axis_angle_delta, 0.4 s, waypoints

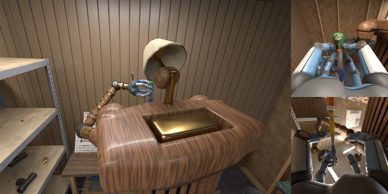R 472 -241 533, -40 92 1, -65 -28 71, 103, tips 0 -65 179, 53 0 179, 0 58 179, -53 0 179. L 457 -88 779, -54 -84 3, -61 42 68, 25, tips 0 23 177, 22 -5 177, 2 -22 177, -23 3 176. Base. Camera -453 298 1127, 86 -33 -39, -33 -94 5

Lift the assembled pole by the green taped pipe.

right position: -0.5 1.3 -1.5; rotation: -0.88 -0.37 0.29 0.4; gripper: 6.7; thumb: 0.0 2.0 0.0; index: -1.3 0.0 0.0; middle: 0.0 -2.0 0.0; ring: 1.3 0.0 0.0
left position: -1.0 -3.7 -2.6; rotation: 0.00 0.02 -1.00 6.1; gripper: 1.0; thumb: 0.0 -0.7 -0.3; index: -1.1 0.4 -0.6; middle: -0.2 1.1 -0.5; ring: 1.0 -0.3 -0.5
base: 0.0 0.0 0.0
